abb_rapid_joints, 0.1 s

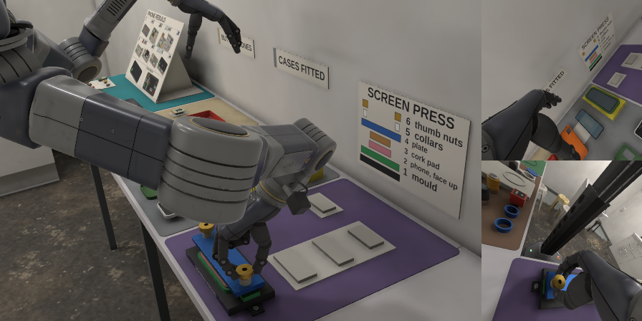R joints 49 77 -109 79 110 -91 -127, 376 -238 70, 0 0 -100, -91 42 -1, 21, tips 14 29 124, 24 65 125, 7 65 125, -10 40 61, -21 39 55. L joints 45 67 -45 92 56 -95 6, 556 251 312, 0 -1 -100, -95 31 0, 96, tips 15 12 123, 21 -106 124, 4 -106 125, -13 -107 122, -28 -104 102. Torso joints 665. Base. Camera 107 -877 610, 36 82 -44, 89 -44 -9
T_ROB_R: MoveAbsJ [49.1,76.8,-108.9,78.9,110.4,-90.5,-127.1], vmax, fine, tool0;
T_ROB_R: g_MoveTo 21.1;
T_ROB_R: Set_thumb [14.1,29.0,123.9];
T_ROB_R: Set_index [23.9,65.3,125.2];
T_ROB_R: Set_middle [6.6,65.0,125.0];
T_ROB_R: Set_ring [-9.8,39.9,60.9];
T_ROB_R: Set_little [-20.7,39.5,55.0];
T_ROB_L: MoveAbsJ [45.2,66.8,-44.7,92.3,56.0,-94.8,5.8], vmax, fine, tool0;
T_ROB_L: g_MoveTo 96.0;
T_ROB_L: Set_thumb [15.0,12.0,123.1];
T_ROB_L: Set_index [21.1,-105.6,124.2];
T_ROB_L: Set_middle [4.0,-106.2,125.3];
T_ROB_L: Set_ring [-12.6,-106.9,121.5];
T_ROB_L: Set_little [-28.2,-104.4,102.2];
Set_torso [665.1];
Set_base [0.0,0.0,0.0];

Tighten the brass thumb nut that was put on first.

T_ROB_R: MoveAbsJ [59.1,75.2,-108.1,83.2,113.2,-80.5,-109.7], vmax, fine, tool0;
T_ROB_R: g_MoveTo 6.3;
T_ROB_R: Set_thumb [16.5,42.6,120.2];
T_ROB_R: Set_index [22.8,59.2,123.7];
T_ROB_R: Set_middle [6.3,60.0,123.0];
T_ROB_R: Set_ring [-9.8,40.0,58.4];
T_ROB_R: Set_little [-20.4,39.9,53.7];
T_ROB_L: MoveAbsJ [45.2,66.8,-44.6,92.3,56.1,-94.9,5.8], vmax, fine, tool0;
